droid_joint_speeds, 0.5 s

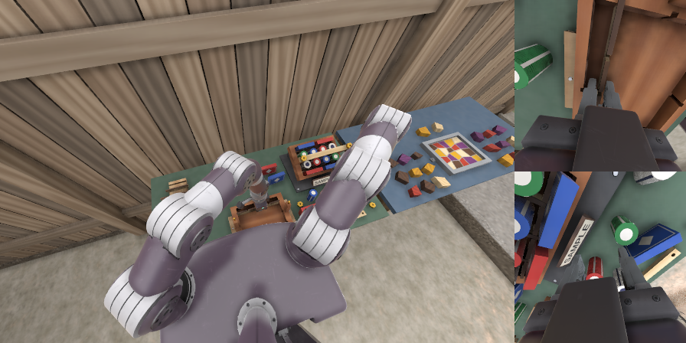R joints 54 56 19 83 0 22 -8, 312 -541 100, 0 0 -100, -72 -69 0, 57. L joints -51 59 32 73 1 17 -39, 315 -129 40, 0 0 -100, -100 0 0, 16. Torso joints 883. Base. Camera 7 -25 904, 50 -16 -85, -31 -95 0

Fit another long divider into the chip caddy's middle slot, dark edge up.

[0.00, 0.00, 0.00, 0.00, 0.00, 0.00, 0.00, 0.39, 0.13, -0.38, 0.05, 0.31, -0.01, 0.04, -0.12, 0.81, 0.000, 0.000, 0.000, 0.000]
